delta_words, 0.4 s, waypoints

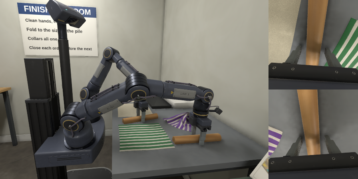R 316 387 633, 0 100 0, 14 0 -99, 61. L 47 386 861, 0 100 0, 38 0 -92, 64. Base. Camera 401, 0 22 97, 100 -1 0

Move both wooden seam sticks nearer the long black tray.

R right 1 tipaway 0 close 40 L right 0 tipaway 0 close 40 B500500500
